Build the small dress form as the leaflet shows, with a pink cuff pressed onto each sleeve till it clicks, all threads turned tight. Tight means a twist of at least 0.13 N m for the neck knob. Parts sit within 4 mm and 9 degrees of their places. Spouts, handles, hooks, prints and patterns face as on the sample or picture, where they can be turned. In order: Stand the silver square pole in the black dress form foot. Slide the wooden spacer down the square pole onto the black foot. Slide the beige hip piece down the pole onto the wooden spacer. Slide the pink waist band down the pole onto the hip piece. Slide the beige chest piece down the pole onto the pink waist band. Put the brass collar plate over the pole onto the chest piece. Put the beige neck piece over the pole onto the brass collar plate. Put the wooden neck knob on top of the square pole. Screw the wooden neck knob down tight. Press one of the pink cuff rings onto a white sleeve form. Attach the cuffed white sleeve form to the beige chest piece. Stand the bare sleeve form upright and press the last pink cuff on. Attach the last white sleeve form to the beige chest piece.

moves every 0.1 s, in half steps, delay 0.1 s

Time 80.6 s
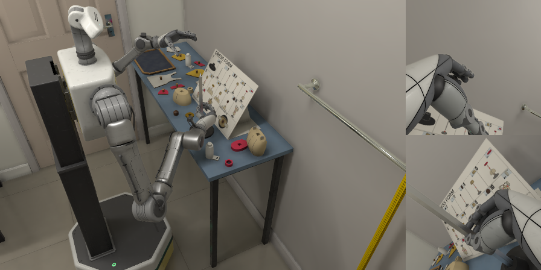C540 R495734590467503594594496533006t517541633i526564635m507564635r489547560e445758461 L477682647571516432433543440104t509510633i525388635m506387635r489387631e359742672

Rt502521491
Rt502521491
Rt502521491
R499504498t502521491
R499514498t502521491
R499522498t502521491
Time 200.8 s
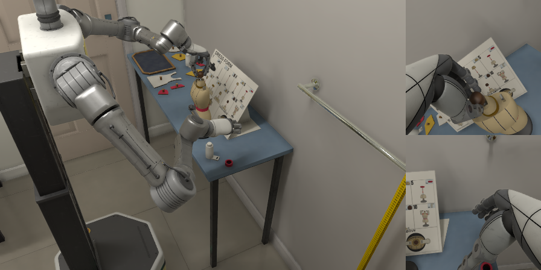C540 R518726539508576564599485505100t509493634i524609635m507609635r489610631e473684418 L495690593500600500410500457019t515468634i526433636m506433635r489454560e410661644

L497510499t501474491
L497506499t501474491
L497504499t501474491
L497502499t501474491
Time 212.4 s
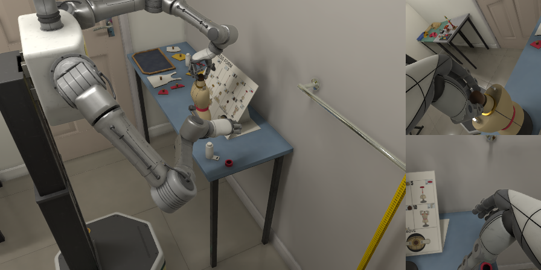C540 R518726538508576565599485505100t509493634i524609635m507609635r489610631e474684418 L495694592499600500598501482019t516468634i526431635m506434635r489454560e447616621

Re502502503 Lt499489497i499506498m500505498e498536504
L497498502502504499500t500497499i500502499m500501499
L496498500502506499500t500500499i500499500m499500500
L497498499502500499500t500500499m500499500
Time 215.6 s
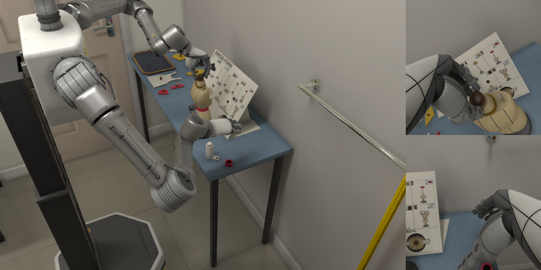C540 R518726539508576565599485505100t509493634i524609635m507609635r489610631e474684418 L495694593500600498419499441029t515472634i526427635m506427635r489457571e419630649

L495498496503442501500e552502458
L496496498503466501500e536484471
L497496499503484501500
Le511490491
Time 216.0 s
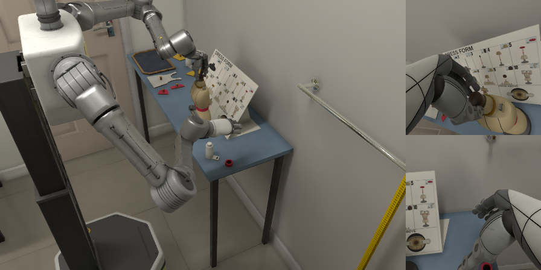C540 R518726539508576565599485505100t509493634i524609635m507609635r489610631e474684418 L495694593501600499452500412029t515472634i526427635m506427635r489457571e429631641

L497498502500498500500
hold
hold
L497498499t500497500i500502500m501502500
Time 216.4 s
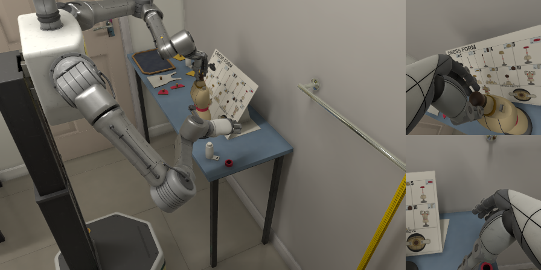C540 R518726539508576565599485505100t509493634i524609635m507609635r489610631e473684418 L495694593500600500455500411029t515472634i526427635m506427635r489457572e430629640

Lt501495500i500505500m501505500
L496498498t501495500
Lt500498500i500502500m500505500
Lt500497499m499501499
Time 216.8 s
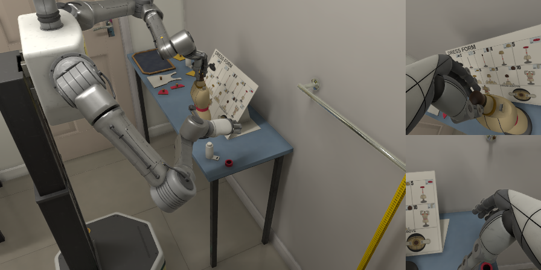C540 R518726539508576565599485505100t509493634i524609635m507609635r489610631e473684418 L495694593500600500454500411023t515469635i526430636m507431635r489457572e430629640

Lt501487497i499506499m499505498r500500498
Lt502478493i498511497m499509496r500500497
Lt503474491i498513496m500511496r500500497
Lt502475491m500511495r500500497
L497498499500506500500t502475491i497515495m500511495r500500497
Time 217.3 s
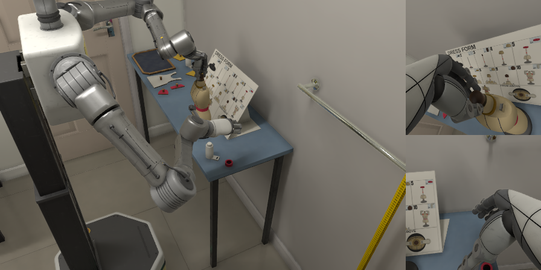C540 R518726539508576565599485505100t509493634i524609635m507609635r489610631e473684418 L495694593500600500454500411019t516467634i526430636m506432635r489457569e430629640

L497498499500514500500t502475491r500500497
L497498502500532500500t502475491m499511496r500499497
L497498502500552500500t502475491r500499497
L497498502500576500500t502475491r500499497e447478543
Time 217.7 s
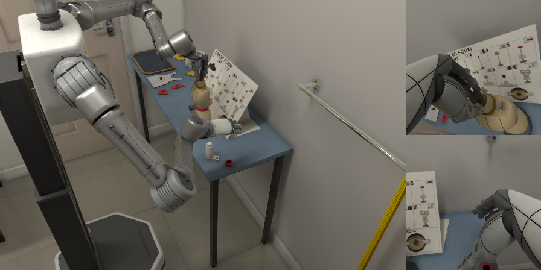C540 R518726538508576565599485505100t509493634i524609635m507609635r489610631e473684418 L495694593500600500440500420019t516467634i525430636m506433635r489456564e426628644

L495498503498592501500t502475491r500499497
L496498505497600499500t502475491e427468550
L497498502497602499500t502475491r500499498
L498498501497600499500t501475491r500499499
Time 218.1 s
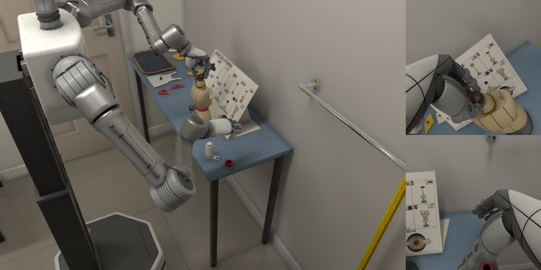C540 R517726539508576565599485505100t509493634i524609635m507609635r489610631e473684418 L494694593499600501406500465019t516467634i525430635m506433635r489455561e415623652

L498498501497600499500t501475491e462452518
L498500501497598499500t501475491r500499500
L498500501497592499500t501475491
L498498501497574499500t501475491
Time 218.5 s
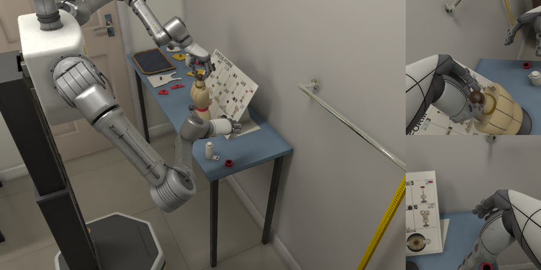C540 R517726539508576565599485505100t509493634i524609635m507609635r489610631e474684418 L494694593500600501407499536019t516467634i525430635m506433635r489454560e407613656

L502498503500556500500t501475491m500510496e547412458
L502498503500548500500t501475491e536462471
L499498498500548500500t500475491e515532498
L495500496501564502500t500475491e505590513
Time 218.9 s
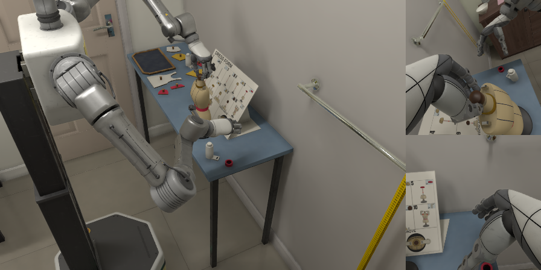C540 R518726538508576565599485505100t509493634i524609635m507609635r489610631e474684418 L495694594501600500436500577019t516467634i525430635m506433635r489453560e413600650

L496500500501580502500t500475491
L497498499499594503500t500475491
L498498497499600503500t500475491
L500498496501602502500t500475491e576544448
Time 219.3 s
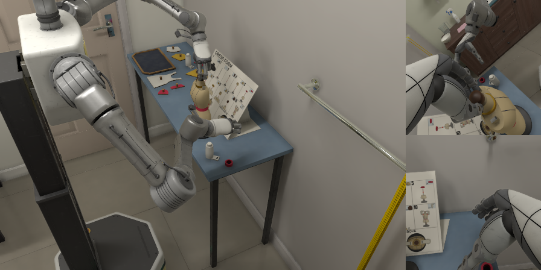C540 R517726539508576565599485505100t509493634i524609635m507609635r489610631e474684418 L495694594501600500480500598019t516467634i525430635m506433635r489453560e417614650

L498498497501600502500t500475491
L498498497501600502500t499475491e579522430
L496500498503602501500t499475491e578508423
L497498499503602501500t499475491e572496422
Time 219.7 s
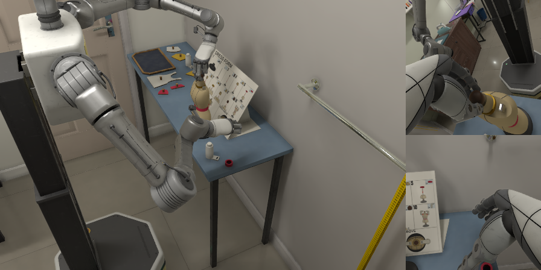C540 R518726539508576565599485505100t509493634i524609635m507609635r489610631e473684418 L495694593500600499550501586019t516467634i525430635m506433635r489453560e432621639

L497498499503600501500t499475491
L496498500504600500500t499475491e548496439
L496498500504600500500t499475491e542478442
L497498502504588500500t499475491e532472453
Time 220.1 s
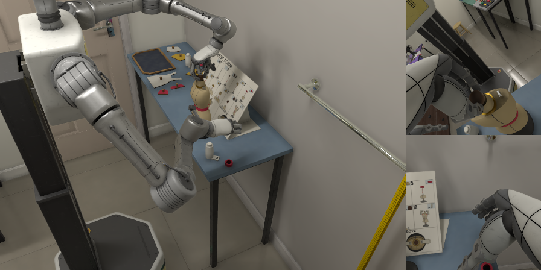C540 R518726539508576565599485505100t509493634i524609635m507609635r489610631e473684418 L495694592500600498595500531019t516467634i525430635m506433635r489453560e443620627

L497498502504570500500t498475491e524470462
L497498502503544501500t498475491
Lt498475491e504518495
Lt498476492i499513496m500509497e498538508
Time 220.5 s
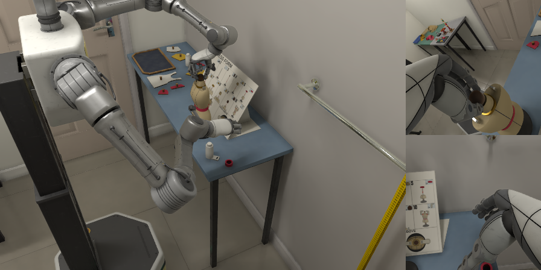C540 R518726538508576565599485505100t509493634i524609635m507609635r489610631e474685418 L495694592499600500598501480019t516467634i525430635m506433635r489453560e448614620

L496500505501502497500t499488496i499507498m500504498
L497500502501508497500t500501500i499500500m500501500
L497498499500504500500i499499500m500499500
L497498499500496500500i500499500
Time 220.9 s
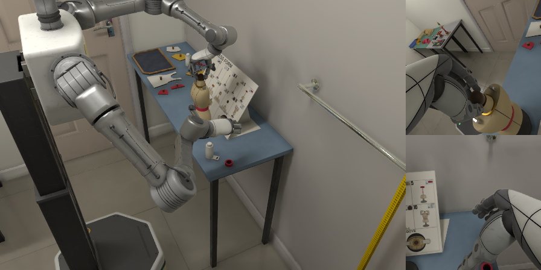C540 R518726539508576565599485505100t509493634i524609635m507609635r489610631e473684418 L495694593500600500597500476021t515468634i525430636m506433635r489453560e447618622

L498500501500480500500t500499500i500499500m500499500
L497500502500460500500t500501500i500499500m500498500
L497498502500438500500t500503500i500496500m500496500
L498498504500418500500i500497500
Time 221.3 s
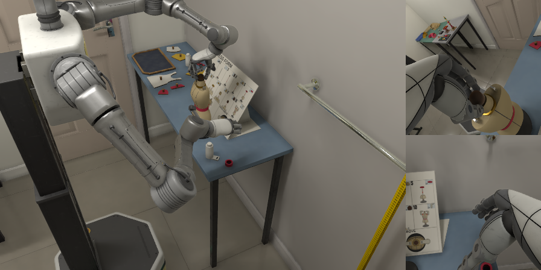C540 R518726538508576565599485505100t509493634i524609635m507609635r489610631e473684418 L495694592500600500600500490024t515470634i525428636m506431635r489453560e447619622

L498498504500404500500i500499500r500501503
L495498503499400498500i500501500r500501505e467502546
L496496505499400498500r500501506
L495498503499398498500m501499500r500501506e446492562
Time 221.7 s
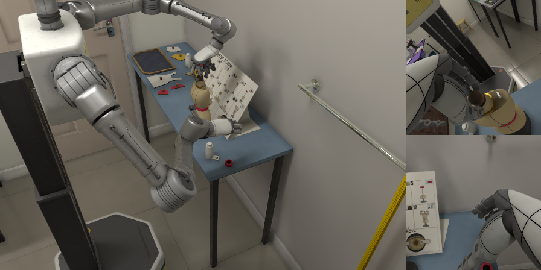C540 R518726539508576565599485505100t509493634i524609635m507609635r489610631e473684418 L495694593500600501585500552029t515472634i525426636m506428635r489454563e441620630

L495498503499398498500r500501505
L495496503497400499500r500502504e436482561
L497496502497400499500
L497498502499400498500
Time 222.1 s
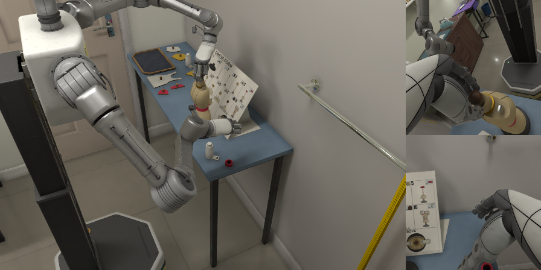C540 R518726539508576565599485505100t509493634i524609635m507609635r489610631e474684418 L495694593499600501519500598029t515472634i525426636m507427635r489456570e424615645

L496498500499404498500e441454538
L496498500500408496500
L496498500500418496500
L496496498498434497500e493420488
